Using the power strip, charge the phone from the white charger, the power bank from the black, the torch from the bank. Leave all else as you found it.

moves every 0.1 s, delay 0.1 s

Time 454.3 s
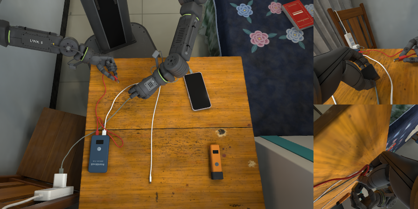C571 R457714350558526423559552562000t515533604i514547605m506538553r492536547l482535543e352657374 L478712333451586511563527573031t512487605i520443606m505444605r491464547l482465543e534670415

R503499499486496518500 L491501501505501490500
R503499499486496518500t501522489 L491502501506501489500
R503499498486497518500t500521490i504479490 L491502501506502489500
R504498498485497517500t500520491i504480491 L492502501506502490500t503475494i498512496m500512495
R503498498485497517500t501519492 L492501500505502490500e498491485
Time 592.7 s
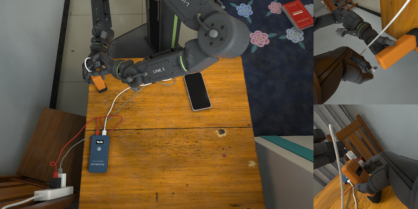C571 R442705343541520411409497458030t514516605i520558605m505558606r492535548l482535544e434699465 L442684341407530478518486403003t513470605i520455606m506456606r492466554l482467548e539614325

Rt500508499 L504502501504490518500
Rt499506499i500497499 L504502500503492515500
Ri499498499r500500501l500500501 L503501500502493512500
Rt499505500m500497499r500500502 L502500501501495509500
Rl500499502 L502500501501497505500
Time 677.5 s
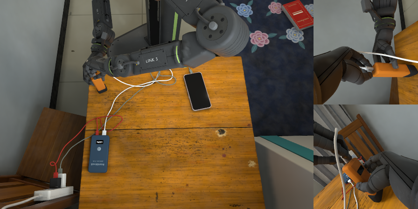C571 R442705341540520411409497458029t513518605i520560605m505560605r492535549l482534544e435699464 L444688338449582474565516425004t513468604i522447606m505456603r492466552l482467547e537609325

Rt501514497i499493499m500493498 Li498499499m500491501l501500501
Rt501512498i499494499m500494499 L500498501r500500502l501500501
Rt500509498i499495499m500495499 Lm500499500l500500501
Rt500507499i500496499m500496499 Li500501500m500501500l500500502
Rt500505499i500497499m500497499r500500501l500500501 Lm500502500
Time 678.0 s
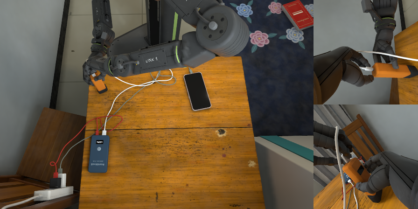C571 R442705341540520411409497458030t513518605i520560605m505560606r492536547l482535543e435699464 L444688338449582474565516425019t513475605i519445605m506441606r492466555l482467549e537609325

Rr500499502l500499502 Li500502500m500503500
Rt499507499 Lm500503500
Rt500511498i499495499m500495498 Lm500503500
Rt500516497i499492499m500493498l501500500 Li500502500m500503500
Rt500517496m500492498r499501499l501501499
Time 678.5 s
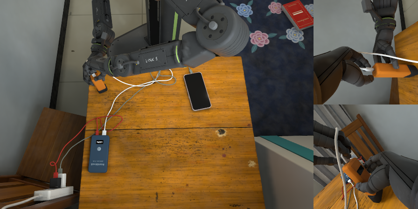C571 R442705341540520411409497458030t513517605i520560605m505560606r492535549l482534545e435699464 L444688338449582474565516425016t512475605i519447605m505446606r492466555l482467550e537608325

hold
Ri499492498r500501498l500501499
Rt500514497m500493498l500500499 Lt500497500i501500501m500503500
Rt500510498i499494499m500494498 L500499501501500501500t500495499i500501500m500503499
Rt500508498i499496499m500496498 L500499501503500502500t501489497i499505499m500506498r500500499l500500498
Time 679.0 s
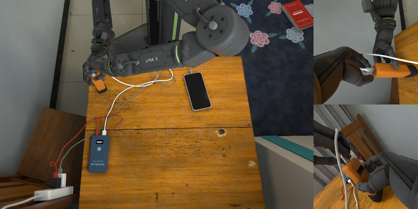C571 R442705341540520411409497458029t513518605i520560605m505560606r492536548l482535543e435699464 L444688338449582474565516425013t513473605i520447606m505449606r492466555l482467550e537608325

Rt500506499i500497499m499497499r500500501 L500498500505500502500t502484494i499509497m499508496r500500497l501500498
Rt500506499l500499501 L500497500506500503500t500502501i500501500m500499500r500500501l501500500
Rt500510498i500495499m500495499r500499502 L500497500507499503500l500500501
Rt501516497i499492499m500493498r500500501 L500496500508500504500t499508502m500495502r500500502
Rt501520495i499490498m500491497r500500499l500501500 L500497500508500504500t500503501l500500501
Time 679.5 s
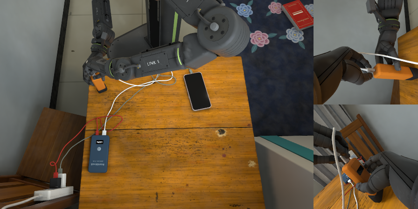C571 R442705341540520411409497458030t513517605i521560605m505560606r492535549l482534544e435699464 L443688338447582480564524427008t513470604i520449605m505451605r492466555l482467549e538609325

L500497500507500504500i500501500m500498501
Rt501516496i499492498l500501499 L500498500506500503500
Rt500513497i499493498m500493498 L500498501504500502500
Rt500511498i499494499m500494499r499501499 L500498501503500501500i500502500
Rt500510498i499495499m500495499
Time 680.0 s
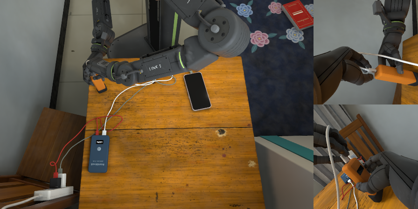C571 R442705341540520411409497458029t513518605i521560605m505560605r492536548l481535543e435699464 L443687338443581487563533430010t513472605i520449606m505449606r492466555l482467550e538611325

Rt500511498 Li500502499
Rt500510498 Lm500501500
Li500501499
Rt500509498 Lt500499500m500501500
Lt500494500m500506500
